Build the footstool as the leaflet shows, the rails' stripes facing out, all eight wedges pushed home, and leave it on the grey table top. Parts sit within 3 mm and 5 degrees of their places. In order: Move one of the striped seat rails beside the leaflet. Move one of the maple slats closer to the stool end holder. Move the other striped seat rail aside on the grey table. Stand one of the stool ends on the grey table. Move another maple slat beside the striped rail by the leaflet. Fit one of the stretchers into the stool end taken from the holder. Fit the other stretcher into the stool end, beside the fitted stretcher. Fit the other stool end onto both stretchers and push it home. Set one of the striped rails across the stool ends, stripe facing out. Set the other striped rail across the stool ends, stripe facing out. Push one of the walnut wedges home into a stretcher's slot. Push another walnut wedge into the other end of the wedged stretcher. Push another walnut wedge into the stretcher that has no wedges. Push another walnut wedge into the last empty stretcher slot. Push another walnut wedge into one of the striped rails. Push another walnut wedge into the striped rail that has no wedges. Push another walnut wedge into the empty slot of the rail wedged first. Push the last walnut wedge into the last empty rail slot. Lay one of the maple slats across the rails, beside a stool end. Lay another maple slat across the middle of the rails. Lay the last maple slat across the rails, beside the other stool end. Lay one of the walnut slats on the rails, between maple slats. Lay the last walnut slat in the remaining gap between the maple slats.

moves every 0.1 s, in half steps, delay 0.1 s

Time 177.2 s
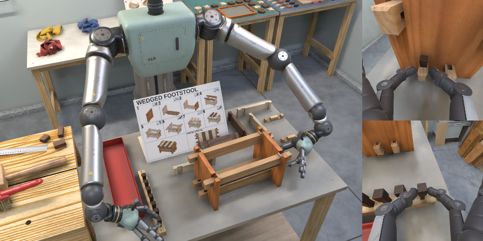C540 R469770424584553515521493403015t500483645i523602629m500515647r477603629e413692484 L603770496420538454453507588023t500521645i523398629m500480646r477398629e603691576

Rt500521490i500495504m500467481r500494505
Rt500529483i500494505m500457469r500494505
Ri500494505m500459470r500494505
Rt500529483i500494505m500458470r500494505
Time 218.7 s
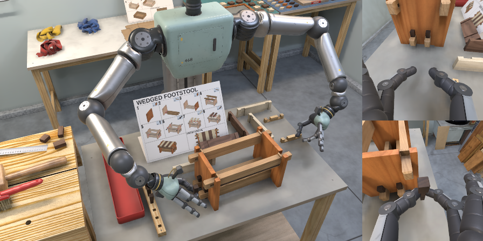C540 R504746437582556513521491403002t500489644i523581644m500509645r477584643e410694493 L630763525425547453452510587023t500521645i523397629m500481647r477399631e652671611

R545468503 L490458461499504506500t500501500
R568458508502504500500 L485438442498504511500m500499500
R583452513502508500500 L481426430498506512500
R593452522502510500500 L478418423497508517500
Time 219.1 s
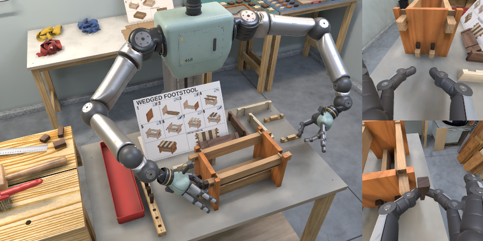C540 R516739438582556511519492402002t500489644i523581644m500509645r477584643e413694492 L628753515421542455453508588024t500522645i523397629m500480647r477399631e652671607

R597452527502510500500 L477414419495510519500
R602456532500510500500 L477414417495512521500
R605458534500508500500 L476414415495512521500
R601464537502508500500e562508480 L475416417495510521500
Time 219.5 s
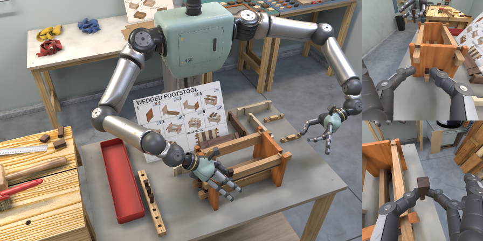C540 R538729443582556506512493401002t500489644i523581644m500509645r477584643e422698489 L623734497413529460460504591025t500522645i523397629m500480647r477399631e652672595

R604466540500508498500e566506482 L473416417495510521500
R604470544500506498500 L469416416495510519500
R602474545500506498500 L465420416495508519500
R600480545 L456436426496506515500
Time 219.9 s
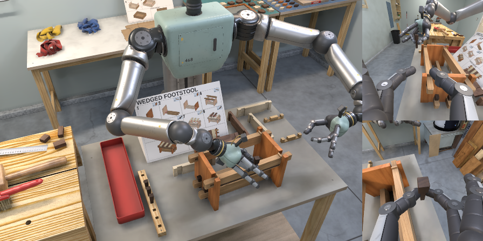C540 R561723451583556502507494400002t500489644i523581644m500509645r477584643e436700485 L617716478407514467467502594025t500522645i523397629m500480647r477399631e650673578

R599484547498502498500 L448456437498506511500
R592486544 L445484460
R582492542498502500500 L447510482498500502500
R564496534e557496499 L467514497
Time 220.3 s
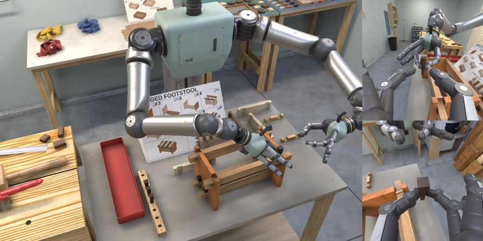C540 R583720460583555501505493400002t500489644i523581644m500509645r477584643e454701483 L606710467405508470470501595025t500522645i523397629m500480647r477399631e645675566

R549498529
R527500518
L496498501
R496498501
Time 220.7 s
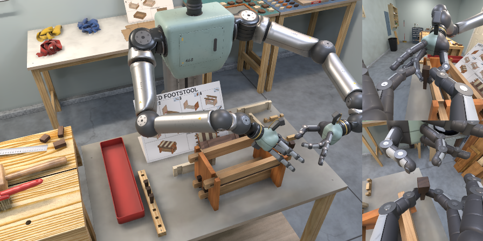C540 R593720465583556500505493400002t500489644i523581644m500509645r477584643e463701483 L604711466405507470470501595025t500522645i523397629m500480647r477399631e645677566

R496498501500498498500
hold
hold
hold
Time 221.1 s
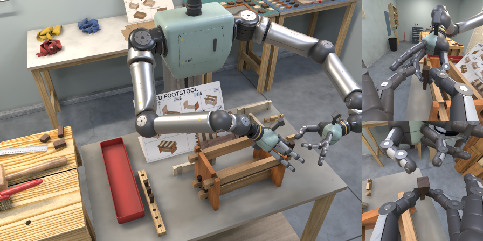C540 R593720465583555500505493400002t500489644i523581644m500509645r477584643e463701483 L604711466405507470470501595025t500522645i523397629m500480647r477399631e645678566

hold
L485514504503500504500
L473526508503500506500
L470524505503500504500
